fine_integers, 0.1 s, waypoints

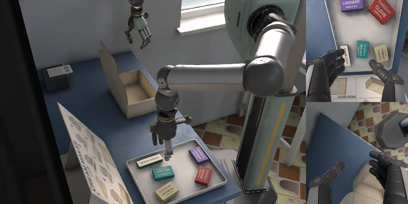R 495 -328 968, -1 0 -100, -82 57 0, 59, tips 0 -39 145, 23 37 146, 0 37 146, -23 38 146. L 453 376 926, 0 -4 -100, -14 99 -4, 58, tips 0 38 145, 23 -38 147, 0 -37 147, -23 -37 147. Base. Camera 599 1220 1820, -9 -78 -62, -99 11 1
49488,-32811,96850,14559,-27741,-3,5887,0,-3936,14458,2303,3743,14649,0,3721,14634,-2303,3752,14637,45300,37607,92621,2235,-31306,579,5790,0,3835,14538,2303,-3763,14702,0,-3724,14677,-2303,-3732,14689,0,0,0

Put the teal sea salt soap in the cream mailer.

49500,-32779,96871,14494,-27794,-75,5876,0,-3975,14460,2303,3781,14652,0,3759,14638,-2303,3790,14641,45193,39710,90067,1954,-31332,173,5863,0,3878,14542,2303,-3797,14706,0,-3758,14680,-2303,-3767,14692,-18,-15,0
